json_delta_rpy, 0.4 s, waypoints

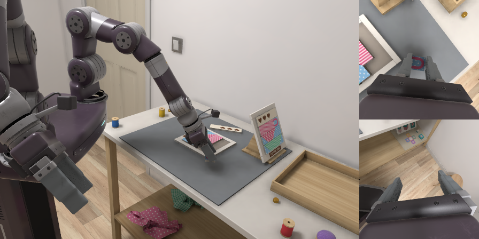R 286 -383 1096, 67 -12 -73, 31 -85 42, 94. L 524 144 869, 55 4 -83, 6 -100 -1, 36. Base. Camera 486 -745 1432, -9 90 -44, 99 12 5

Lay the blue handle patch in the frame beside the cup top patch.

{"right": {"position": {"x": -0.3, "y": 0.1, "z": 0.2}, "rotation": {"roll": -0.1, "pitch": 0.0, "yaw": -0.1}}, "left": {"position": {"x": -27.8, "y": 90.0, "z": -5.6}, "rotation": {"roll": 0.0, "pitch": 0.7, "yaw": -30.1}, "grip": 0.32}}
